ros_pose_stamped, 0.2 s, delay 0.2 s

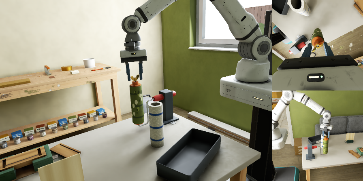R 629 -157 261, 0 0 -100, 93 -38 0, 42. Base. Camera 1001 632 467, -41 -86 -29, -89 45 -8
pose: {position: {x: 0.6285, y: -0.1575, z: 0.2612}, orientation: {x: 0.830, y: 0.557, z: 0.000, w: 0.001}}
gripper: {position: 0.0418}
base: {forward: 0.0000, left: 0.0000, turn_left: 0.000}

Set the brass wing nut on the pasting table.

pose: {position: {x: 0.6290, y: -0.1579, z: 0.2613}, orientation: {x: 0.830, y: 0.557, z: -0.001, w: 0.001}}
gripper: {position: 0.0030}
base: {forward: 0.0002, left: 0.0000, turn_left: 0.000}
